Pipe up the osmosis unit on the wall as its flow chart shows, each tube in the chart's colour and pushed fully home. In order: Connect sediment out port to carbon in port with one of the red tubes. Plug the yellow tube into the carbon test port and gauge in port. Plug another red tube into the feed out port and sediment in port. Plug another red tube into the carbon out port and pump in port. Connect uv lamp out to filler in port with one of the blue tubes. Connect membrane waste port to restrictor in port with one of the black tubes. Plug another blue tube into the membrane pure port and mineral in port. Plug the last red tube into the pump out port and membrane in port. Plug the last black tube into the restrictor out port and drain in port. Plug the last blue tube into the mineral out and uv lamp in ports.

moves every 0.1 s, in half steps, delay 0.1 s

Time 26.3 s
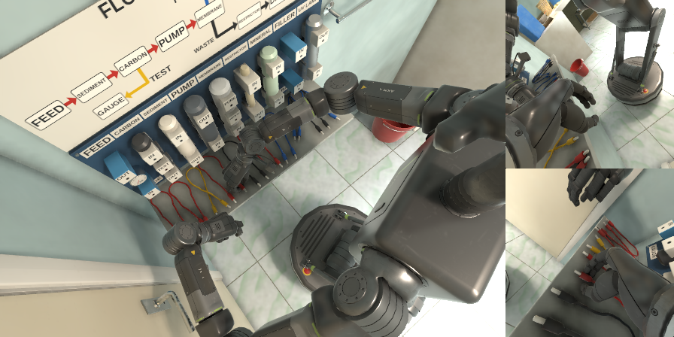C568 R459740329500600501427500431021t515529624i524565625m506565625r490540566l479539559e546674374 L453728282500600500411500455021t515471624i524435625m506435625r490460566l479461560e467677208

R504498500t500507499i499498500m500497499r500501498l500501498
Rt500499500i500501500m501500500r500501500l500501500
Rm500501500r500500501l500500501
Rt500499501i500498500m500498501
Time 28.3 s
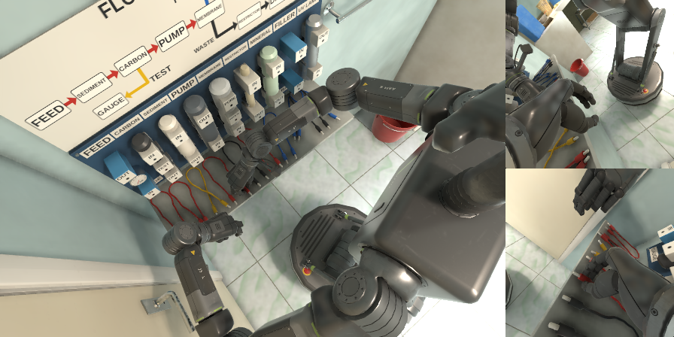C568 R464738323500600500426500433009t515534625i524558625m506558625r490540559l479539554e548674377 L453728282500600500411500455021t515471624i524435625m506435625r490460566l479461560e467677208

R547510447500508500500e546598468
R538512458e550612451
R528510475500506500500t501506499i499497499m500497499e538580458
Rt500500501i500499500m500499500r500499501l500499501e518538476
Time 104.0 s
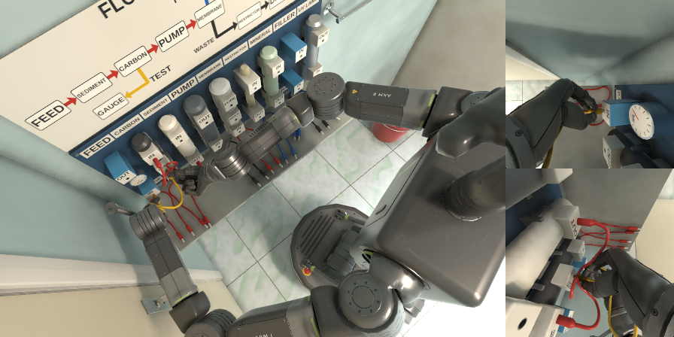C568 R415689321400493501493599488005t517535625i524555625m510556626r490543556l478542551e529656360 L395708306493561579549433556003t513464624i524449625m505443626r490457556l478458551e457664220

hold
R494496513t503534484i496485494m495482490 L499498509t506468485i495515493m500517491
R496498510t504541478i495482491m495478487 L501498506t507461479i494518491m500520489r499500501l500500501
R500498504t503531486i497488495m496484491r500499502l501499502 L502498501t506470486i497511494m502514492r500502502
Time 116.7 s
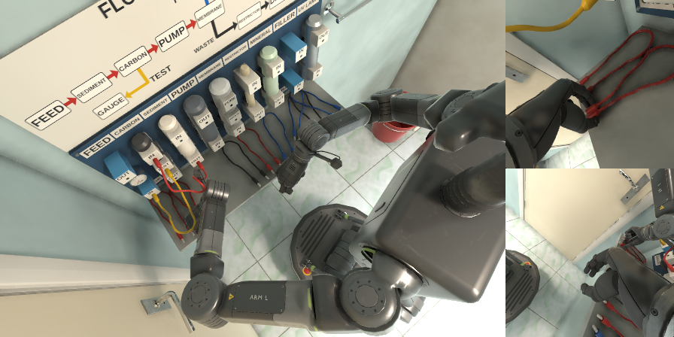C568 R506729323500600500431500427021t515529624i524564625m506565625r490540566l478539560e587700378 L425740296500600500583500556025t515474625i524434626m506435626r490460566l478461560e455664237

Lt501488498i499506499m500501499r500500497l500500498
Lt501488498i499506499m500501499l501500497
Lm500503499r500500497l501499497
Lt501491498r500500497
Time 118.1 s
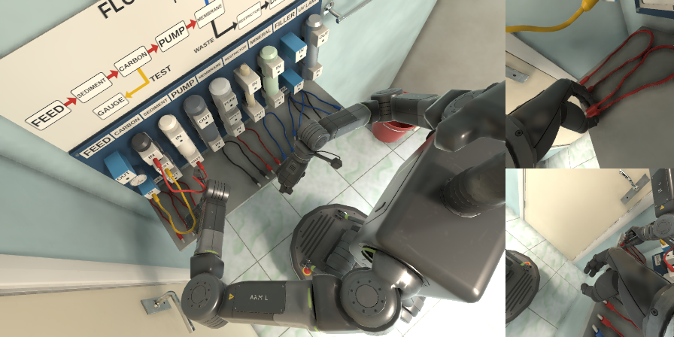C568 R506729323500600500431500427021t515529624i524564625m506565625r490540566l478539560e587700378 L425740296500600500583500556022t515472625i524434626m506435625r490458556l478458551e455664237

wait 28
Li500506498
hold
L508498503
L515496510
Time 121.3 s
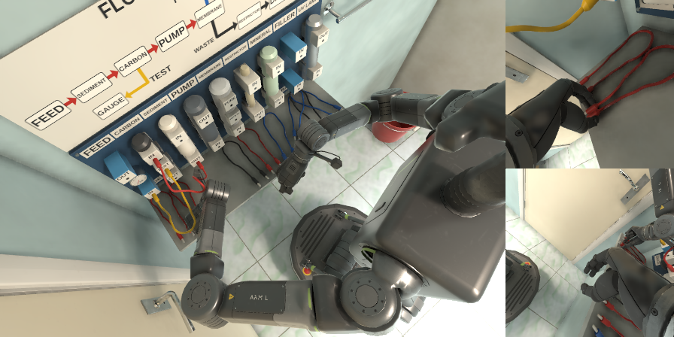C568 R506729323500600500431500427021t515529624i524564625m506565625r490540566l478539560e587700378 L425740296500600500583500556022t515472625i524435625m506435625r490457556l478458551e455664237

L528496522500502500500
L543496536500504500500
L556496547
L564498552500504500500t501493498i499505499
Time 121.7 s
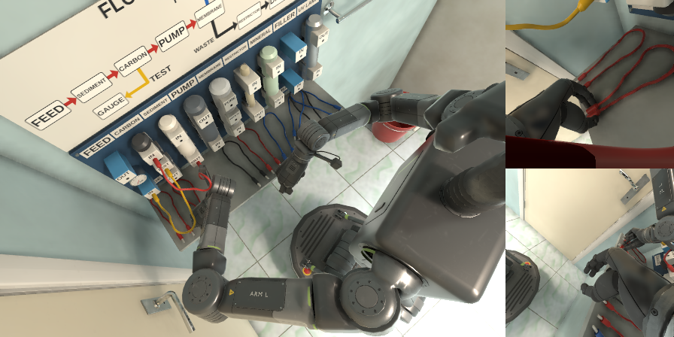C568 R506729322500600500431500427021t515529624i524564625m506565625r490540566l478539560e586700378 L430739301500600500584500555021t515472624i524435625m506435625r490457556l478458551e455664240

L566498553500504500500r499500501l501501501
L563498551500506500500t501494499r500501502
L553500543l501501502
L540502530
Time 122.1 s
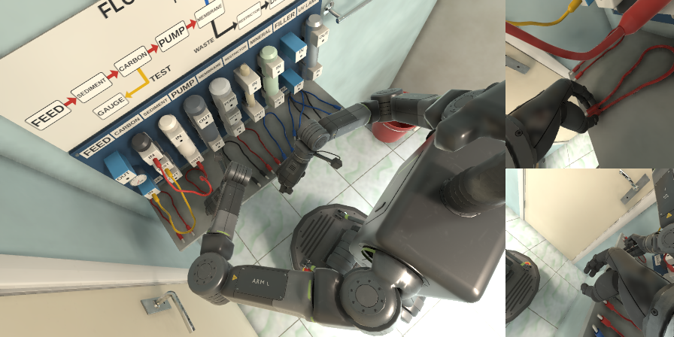C568 R507729323500600500431500427021t515529624i524564625m506565625r490540566l478539560e586700378 L443739311500600500585500552019t515470624i524436625m506436625r490458557l479459552e457667250

L524502518t500498500i500502500m500501500l500500501
Lt500500499i500501500m500500501r500499499l500500499
Lt500501500i500499500m500499500
L503500499t500501499i500499499m500499499
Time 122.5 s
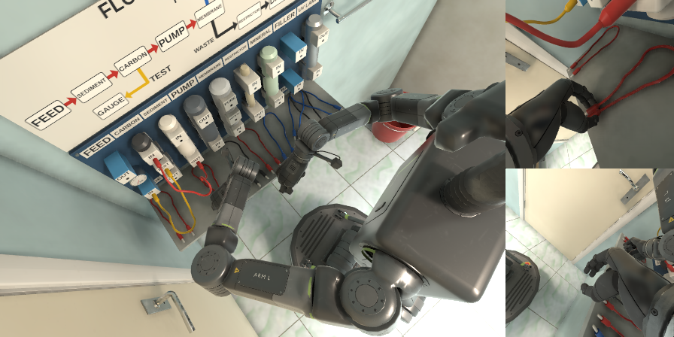C568 R506729323500600500431500427021t515529624i524564625m506565625r490540566l478539560e586700378 L446739314500600500585500552022t515472624i524434626m506435626r490457557l478459552e457668253

Lt500501500i500498500m500498500
Lt500502500i500497500m500497500
Lt500507500i499492500m500493500r499501502l500500502
Li499494500r500503504l500501505
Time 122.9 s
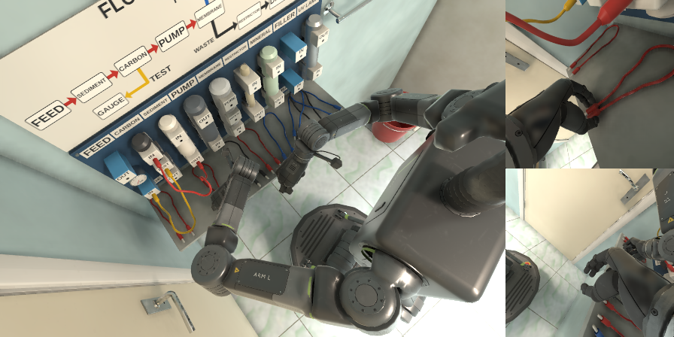C568 R506729323500600500431500427021t515529624i524564625m506565625r490540566l478539560e587700378 L446740314500600500586500552030t515475624i524430625m506431625r490458557l478459552e457668253

Lr500503504
Lm500498500r500503504l500501502
Lr500500502l500500502
L500496500r500500502
L500488500r500500502
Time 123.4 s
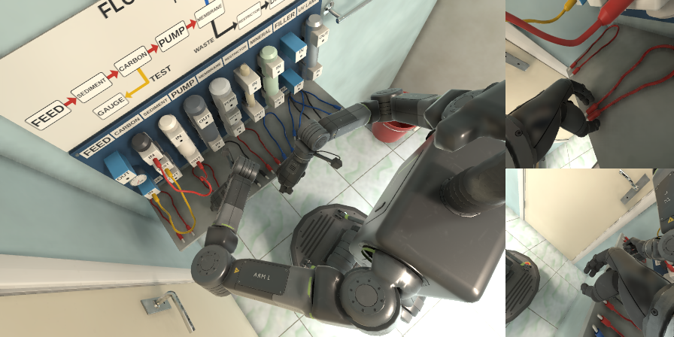C568 R507729323500600500431500427021t515529624i524564625m506565625r490540566l478539560e587700378 L446739314500600500586500552038t515480624i523426626m506427625r490461562l478460556e457668253

L502476501r500500502l501500502
L503466499500502500500
L503466499r500499501e492476497
L501474498r500499501l500501501e493478500
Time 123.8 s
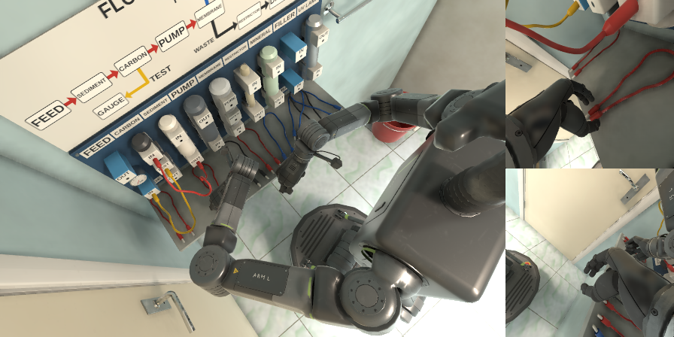C568 R507729323500600500431500427021t515529624i524564625m506565625r490540566l478539560e587700378 L446735314500600500586500551039t515480624i523426626m506426625r490461565l479460559e456665252

L501486498r500499501e496486500
Le498496499
hold
hold
hold
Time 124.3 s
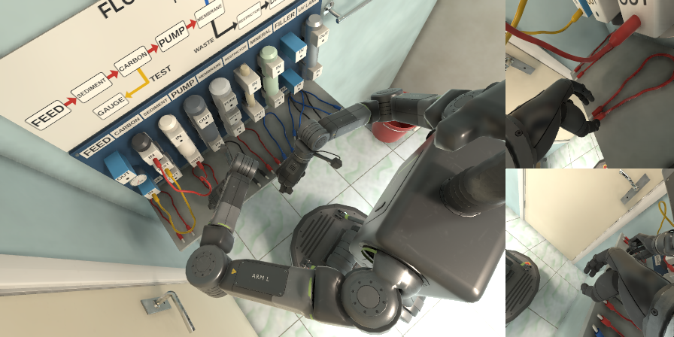C568 R506729323500600500431500427021t515529624i524564625m506565625r490540566l478539560e587700378 L446733314500600500586500551039t515480624i523426626m506426625r490460566l478461560e456663252

L506498494
L511498486
L520498475e494492482
L526498467502498501500t500498500i500503500m500502500e491482480
L531498458504494500500t500496500i500505500m500504500e492486471
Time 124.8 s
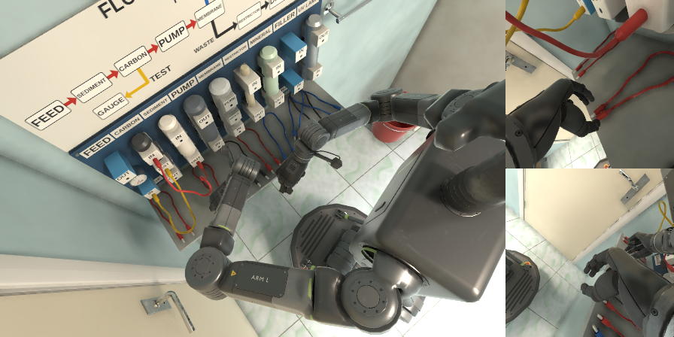C568 R507729323500600500431500427021t515529624i524564625m506565625r490540566l478539560e587700378 L448733311500600500586500551039t515480624i523426626m506426625r490460566l478461560e455662250

L533498450510488499500i500505500m500504500e494496456
L534500446518476497500t500496500i500505500m500504500
L532502445528466496500t500497500i500505500m500504500
L527502449536452494500t500497500m500504500
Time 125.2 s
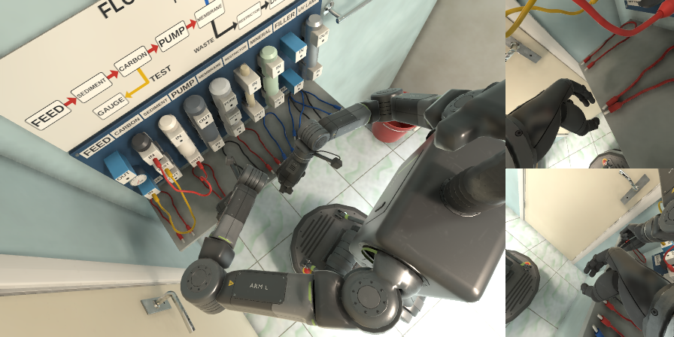C568 R507729323500600500431500427021t515529624i524564625m506565625r490540566l478539560e587700378 L454733302500600509580495560028t515476624i523433626m506431625r490460566l478461560e454662239

L521502452543440492500t500497500m500503500
R502498501499498502500 L513502456547426489500t500501500m500499500
R500498500496496502500 L507502462547416485500t500496499i500502499m500502499r500500499l500500499
R490498496491492506500 L506502464545406481500t500499500i501500500m500501500r500500501l501500500
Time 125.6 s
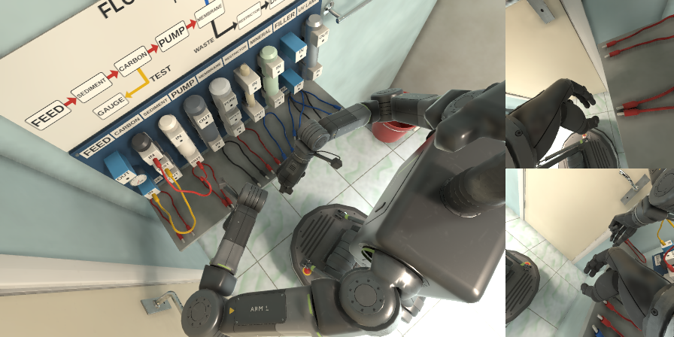C568 R506729323500600499432499427021t515529624i524564625m506565625r490540566l478539560e587700378 L457734295497595532555475579023t515473624i523435626m506434625r490460566l478461560e456664227

R477498488485488509500 L506500464543400477500t500498500i500501500m500501500r499500500
R446500469478486512500 L507498459538392474500t500495499i500502499m500502499r500500499l500500499
R413504450474486512500 L508496460532390471500t501490498i499505499m500504499r500500497l500500497
R380506439469492511500 L509496459524386465500t500501500i500499500m500499500r500500501l500499500e520484437
